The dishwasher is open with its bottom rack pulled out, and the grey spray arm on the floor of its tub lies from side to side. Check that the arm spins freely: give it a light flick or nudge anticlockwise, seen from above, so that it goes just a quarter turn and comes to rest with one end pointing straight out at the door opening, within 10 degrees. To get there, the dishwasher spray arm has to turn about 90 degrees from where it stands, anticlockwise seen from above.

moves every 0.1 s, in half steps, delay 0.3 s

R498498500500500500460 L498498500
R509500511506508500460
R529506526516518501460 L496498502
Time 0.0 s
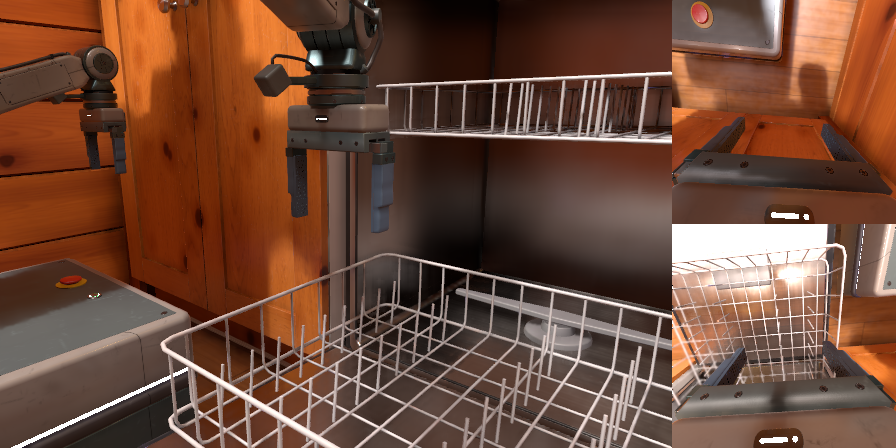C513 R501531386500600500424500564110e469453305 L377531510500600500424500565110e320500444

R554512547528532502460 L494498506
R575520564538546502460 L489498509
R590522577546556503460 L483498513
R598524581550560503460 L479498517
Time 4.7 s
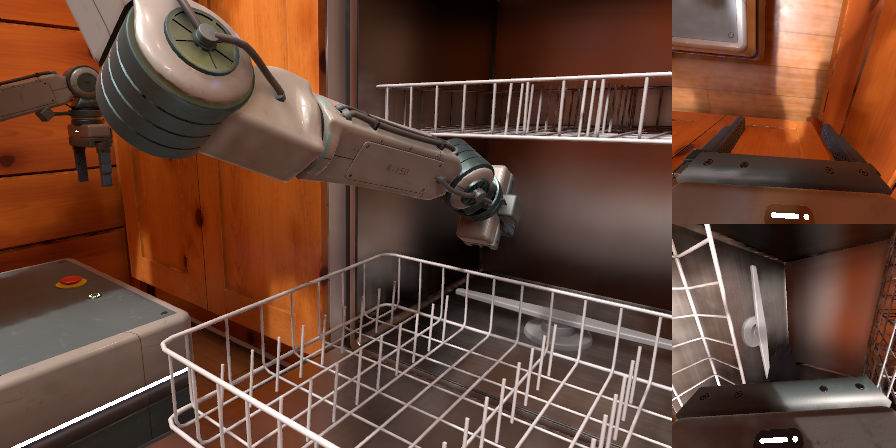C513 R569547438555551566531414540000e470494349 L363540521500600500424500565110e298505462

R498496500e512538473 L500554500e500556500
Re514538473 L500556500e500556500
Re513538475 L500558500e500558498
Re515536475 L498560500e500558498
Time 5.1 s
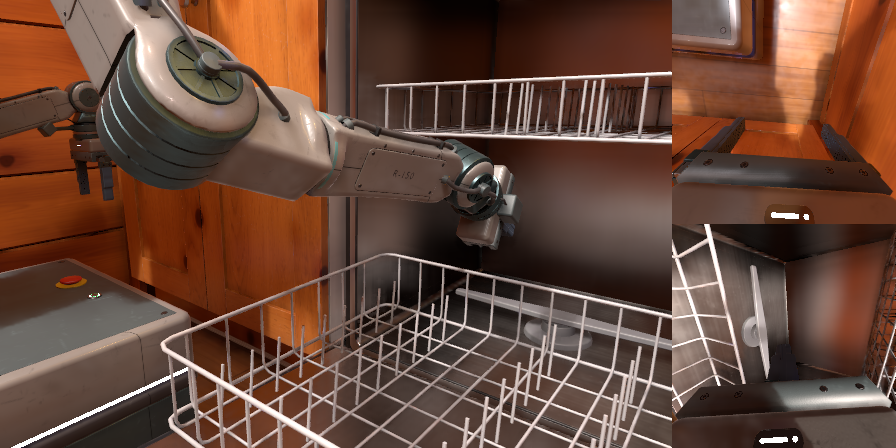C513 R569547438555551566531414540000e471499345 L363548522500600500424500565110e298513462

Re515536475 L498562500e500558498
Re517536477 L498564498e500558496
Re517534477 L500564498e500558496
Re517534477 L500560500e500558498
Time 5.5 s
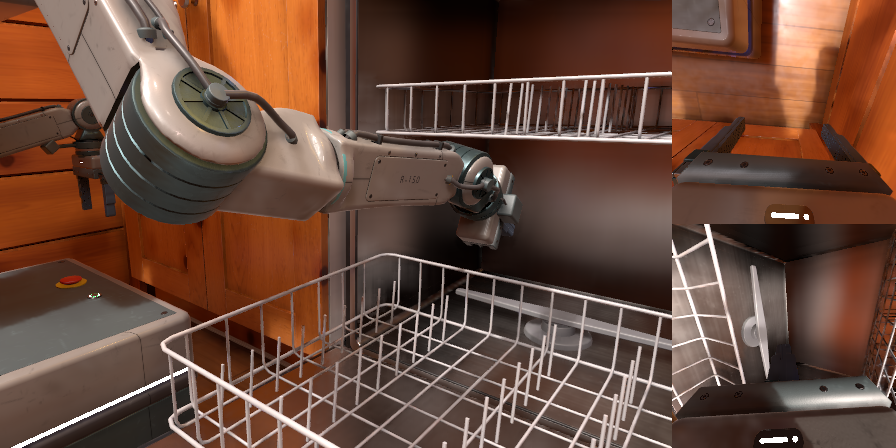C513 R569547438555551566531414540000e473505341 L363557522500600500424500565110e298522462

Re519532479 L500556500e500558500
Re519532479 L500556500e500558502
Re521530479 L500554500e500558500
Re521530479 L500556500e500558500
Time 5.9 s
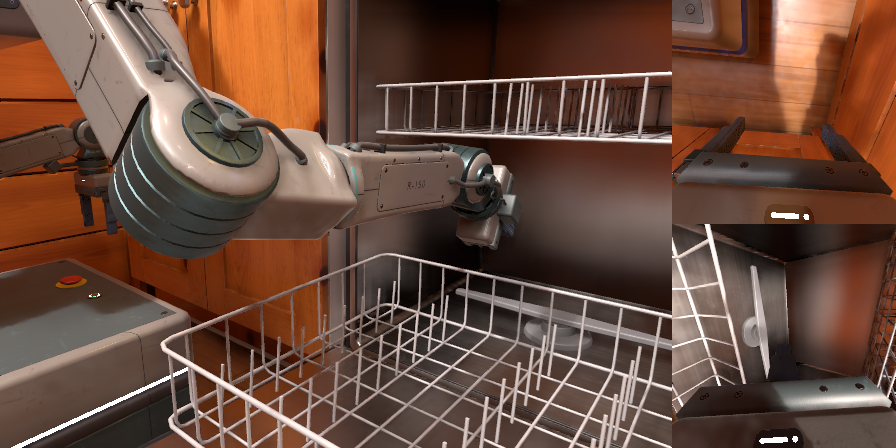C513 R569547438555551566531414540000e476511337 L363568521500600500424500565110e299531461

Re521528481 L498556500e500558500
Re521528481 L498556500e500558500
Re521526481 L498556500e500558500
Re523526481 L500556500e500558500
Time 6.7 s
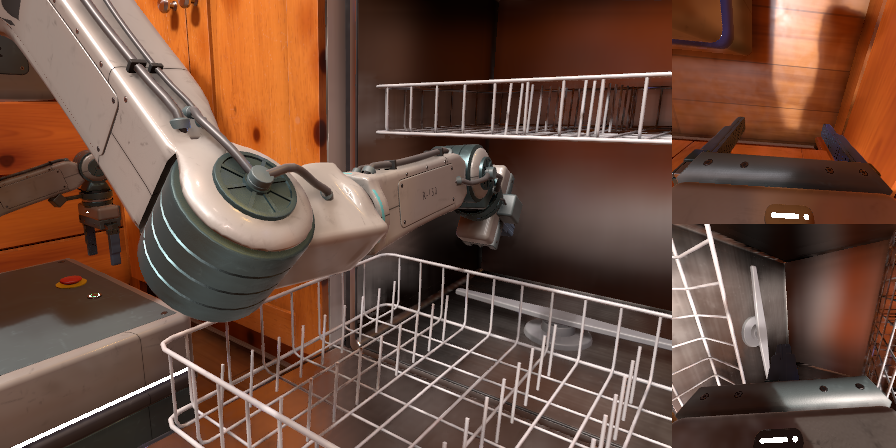C513 R569547438555551566531414540000e483519331 L363585521500600500424500565110e299549461

Re521520487 L500542500e500550504
Re517516489 L500538500e500544502
Re515514491 L500534500e500536502
R500498500e510512493 L500530500e500530500
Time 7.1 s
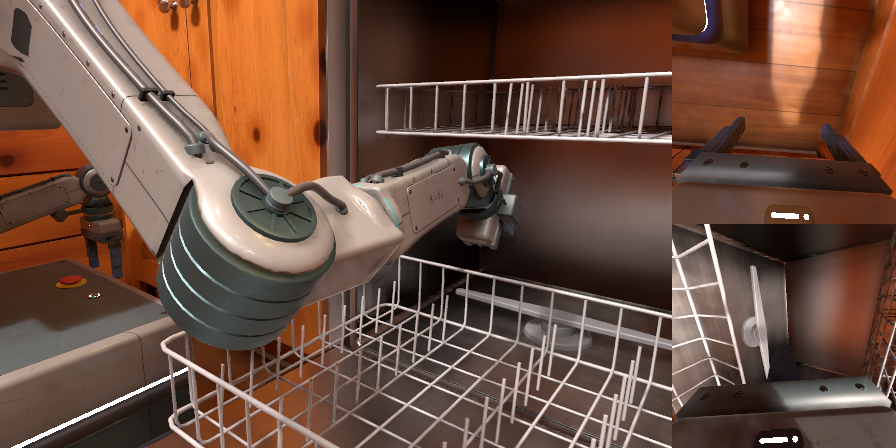C513 R569547438555551566531414540000e486523328 L363593521500600500424500565110e298558462

Re510510495 L500526500e500526500
Re508510494 L500522500e500522500
R498498500 L500518500e500518500
L500512500e500514500
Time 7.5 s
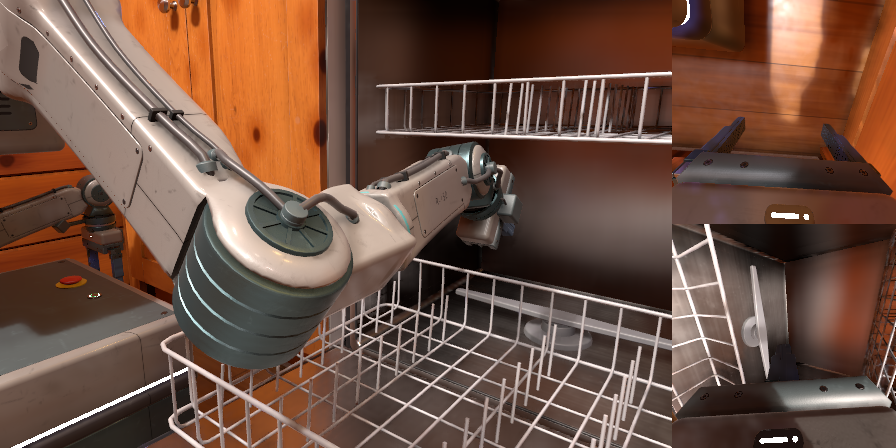C513 R569547438555550566531414540000e489525327 L363599521500600500424500565110e298564462

L500508500e500510500
hold
hold
hold
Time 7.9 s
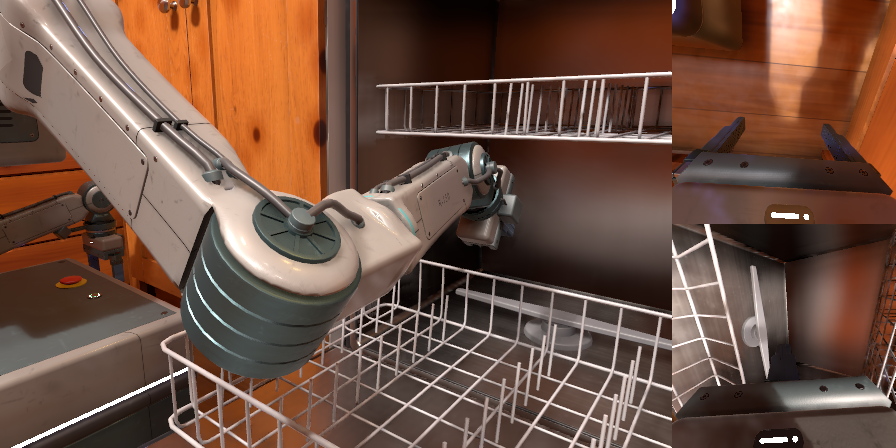C513 R569547438555551566531414540000e490526326 L363602521500600500424500565110e298567462

R513508523508496496500
R528518546512492497500
R544526575514488499500
R555528593510486503500
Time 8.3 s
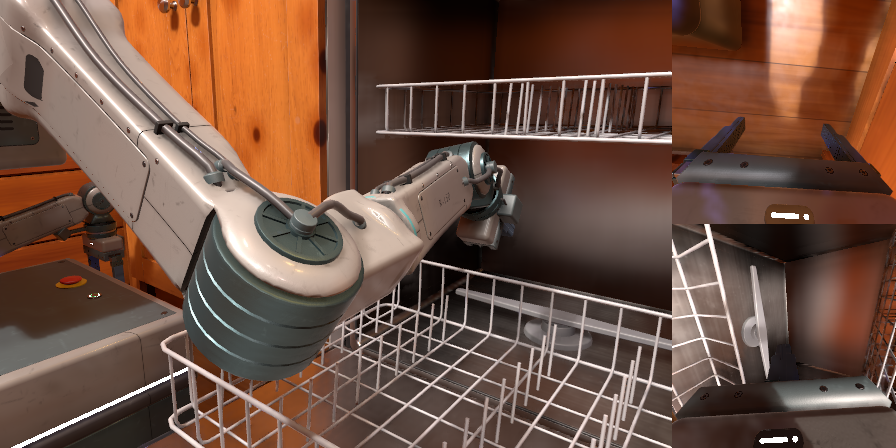C513 R569547438555551566531414540000e491526326 L363603521500600500424500565110e299568462

R564530610504488506500
R568540618495490510500
R566558620485496513500
R560576617475500517500
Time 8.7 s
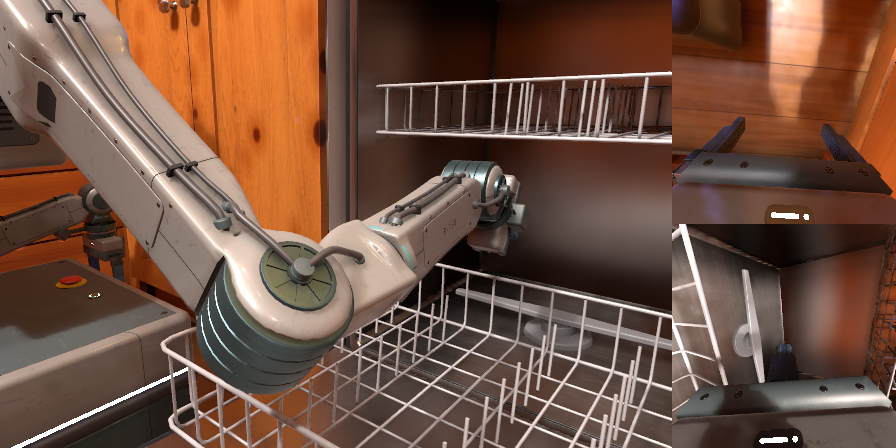C513 R575550447552546572528411536000e489537338 L363603521500600500424500565110e299568462

R552594611467508518500
R547608601461512520500
R537616588457514518500
R532618574457514516500
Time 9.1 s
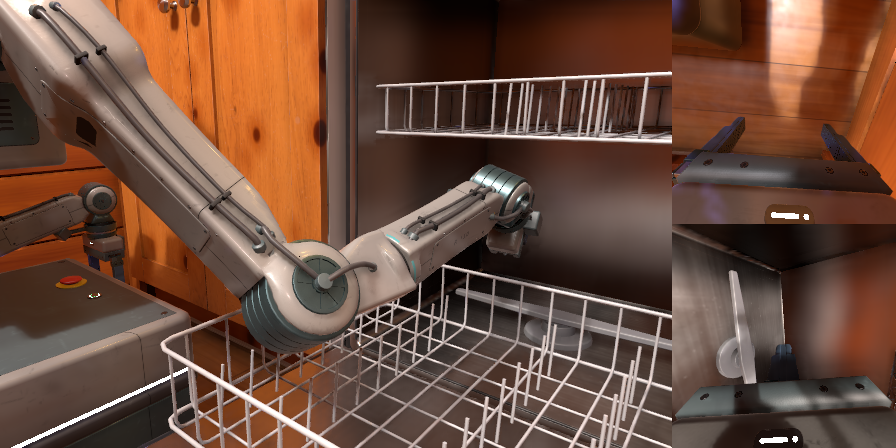C513 R586559465546553572532415542000e492545368 L363603521500600500424500565110e299568462

R523612559459514512500
R516606543466512508500
R509592527476508505500
R500578506484506503500
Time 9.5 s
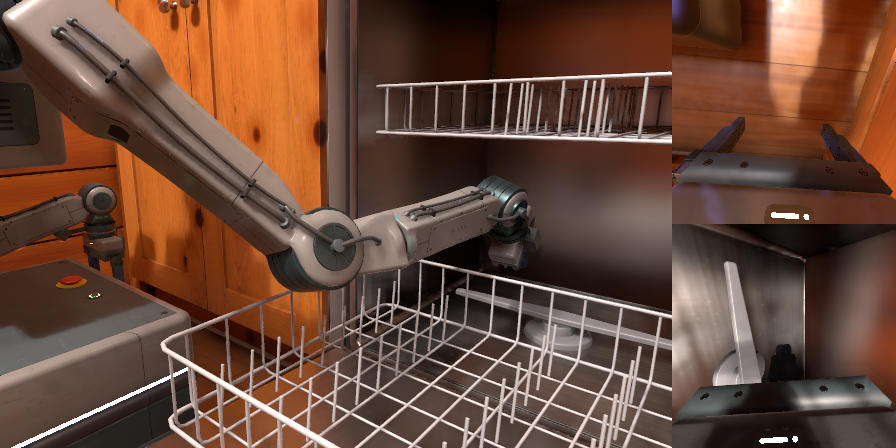C513 R593576480544570556543429556000e494540398 L363603521500600500424500565110e299568462

R483550479481504509500
R467526450473502517500
R450508417457502526500
R444500389440504531500
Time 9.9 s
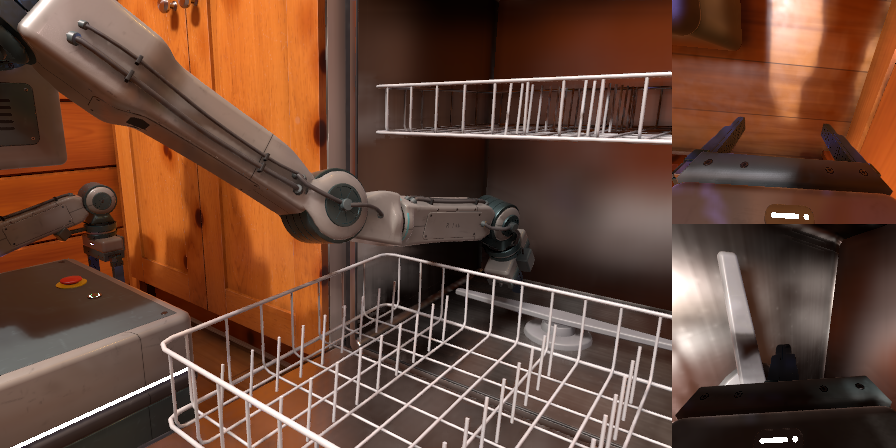C513 R595592486543579543548440563000e496531414 L363603521500600500424500565110e299568462

R457498365426508526500
R476496354423512516500
R492494387440510507500
R498494432
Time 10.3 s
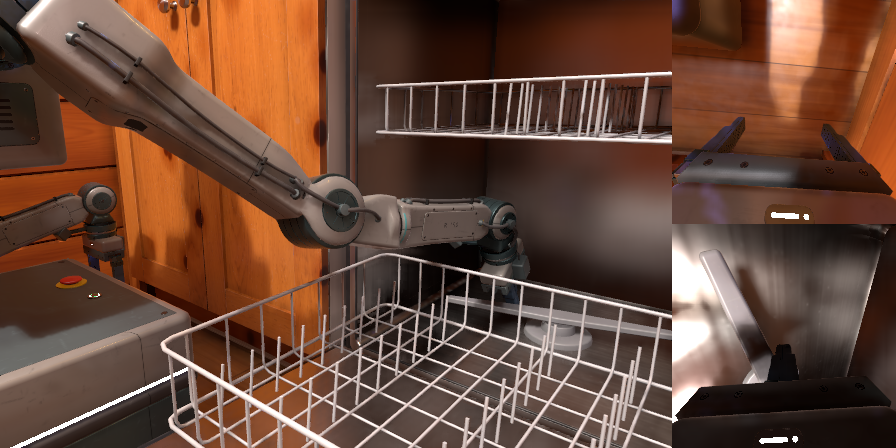C513 R588596476534590526554458573000e495533412 L363603521500600500424500565110e298568462

hold
R499496490
hold
hold
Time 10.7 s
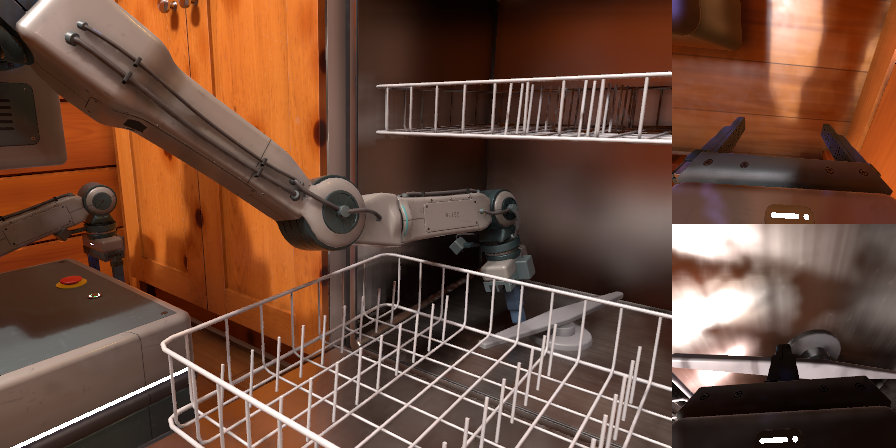C513 R585596458528596493560488579000e495533412 L363603521500600500424500565110e299568462

hold
R500468500
R502440502504500496500
R511412515529498488500
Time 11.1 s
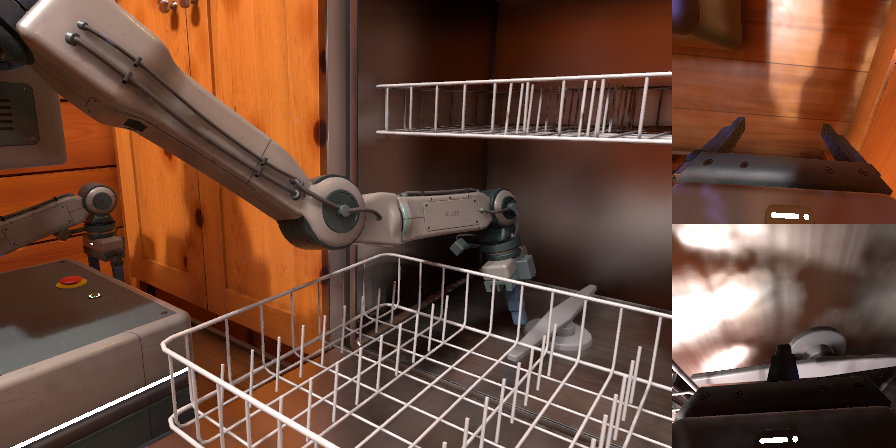C513 R585596457528595490560490579000e495533412 L363603521500600500424500565110e299568462

R521400527557496475500
R524390537586490467500
R518378539604484460500
R501366526608476458500
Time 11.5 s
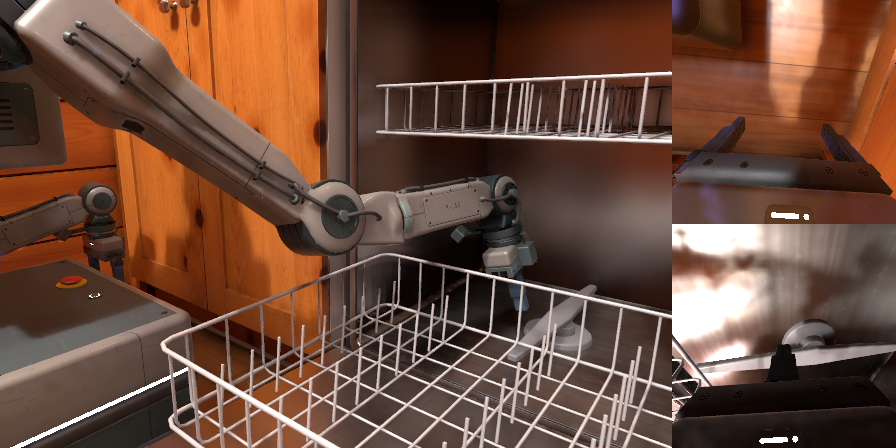C513 R586587458531595497560483578000e495535410 L363603521500600500424500565110e299568462

R479360509604472460500
R453366479590472465500
R430378456572474472500
R412402433551484475500
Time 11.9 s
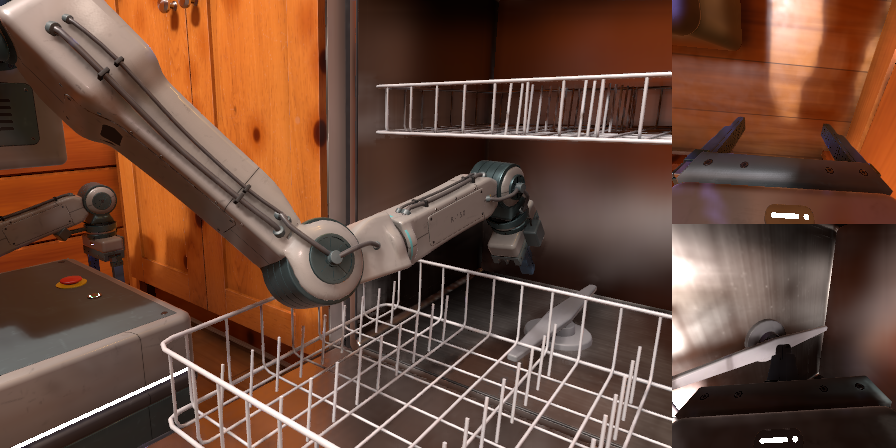C513 R589570463547575546545435561000e494543387 L363603521500600500424500565110e298568462

R400422422535494478540
R394442418521504483540
R396454420509510488540
R406460429496514496540
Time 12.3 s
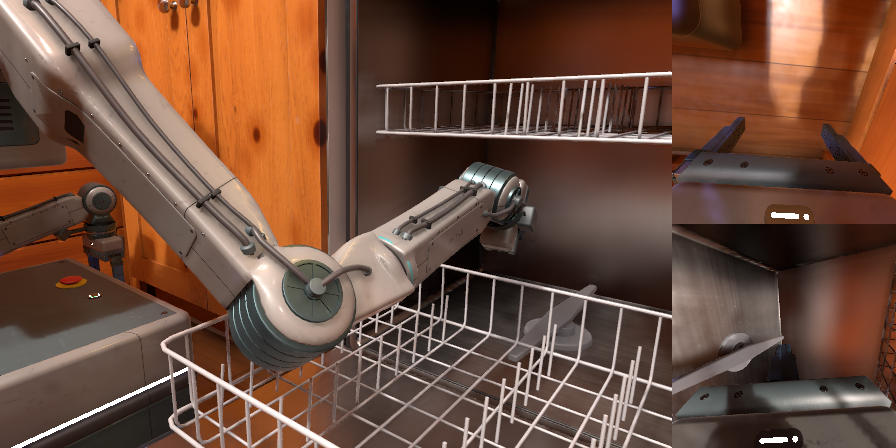C513 R579552456550545574527411536000e490544356 L363603521500600500424500565110e298568462

R421466442490514499540
R448474461490512501540
R473484478494508502540
R490492491498504502540
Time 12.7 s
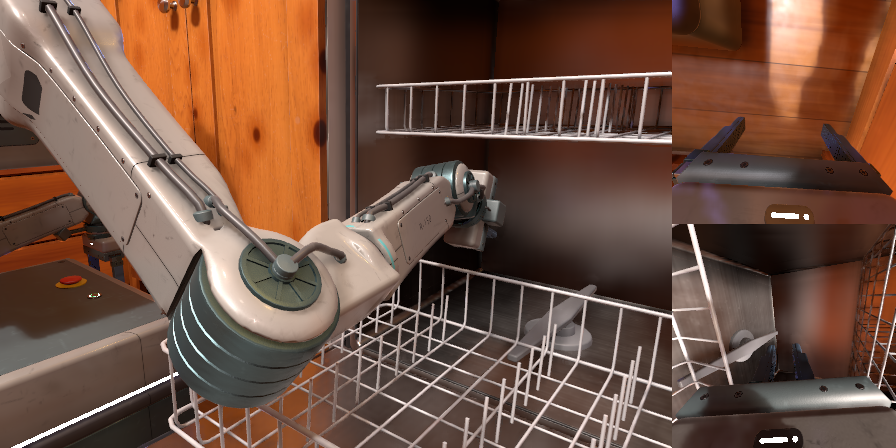C513 R564545444556539573523408531034e487534329 L363603521500600500424500565110e299568462

R496496498498500500528
R498496498500500500500
hold
hold
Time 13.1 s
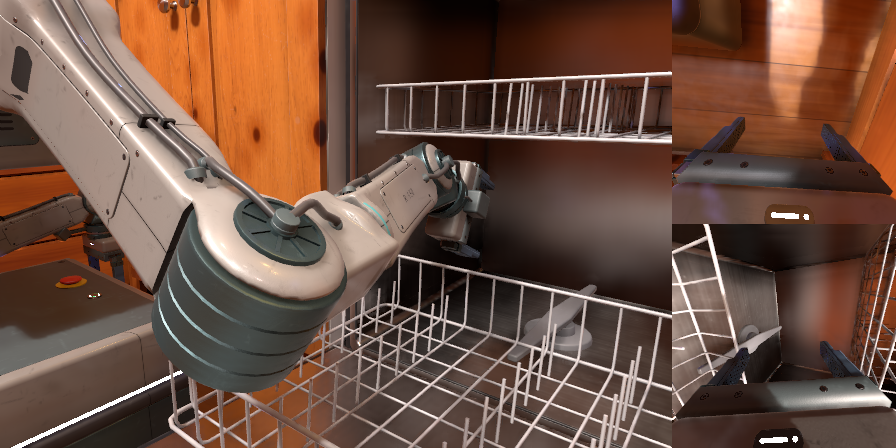C513 R559543440559542569526409533109e488525321 L363603521500600500424500565110e299568462

hold
hold
hold
hold
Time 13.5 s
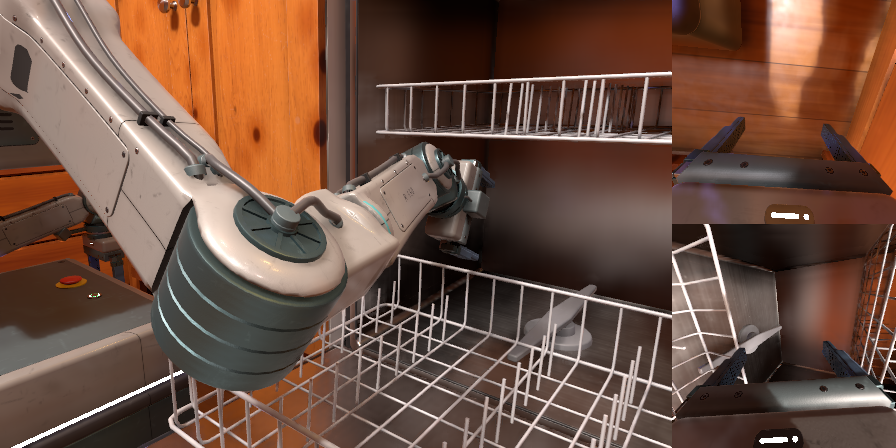C513 R559543440559542569526409533109e488525321 L363603521500600500424500565110e299568462

hold
hold
hold
hold
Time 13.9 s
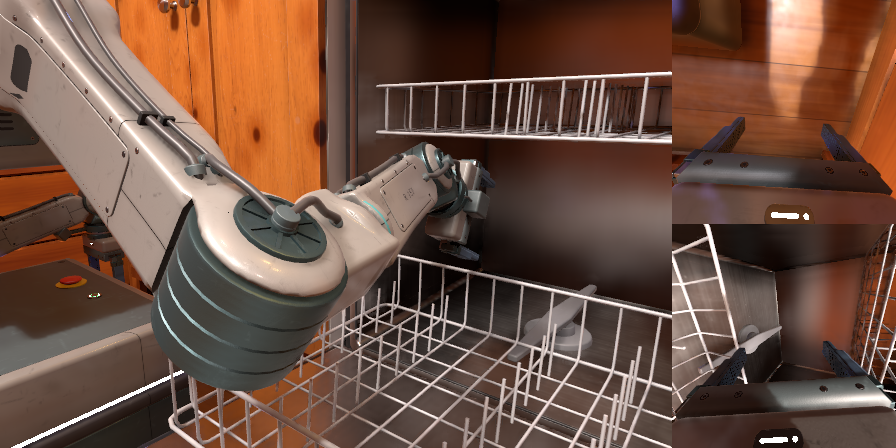C513 R559543440559542569526409533109e488525321 L363603521500600500424500565110e299568462

hold
hold
hold
hold
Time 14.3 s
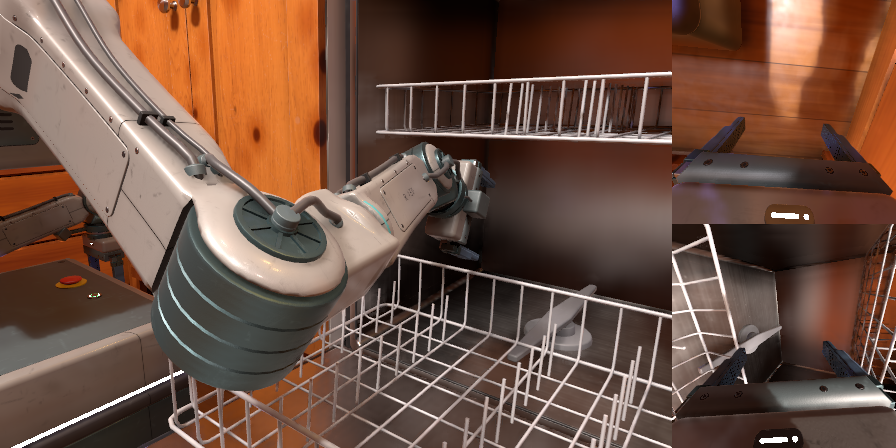C513 R559543440559542569526409533109e488525321 L363603521500600500424500565110e299568462

done
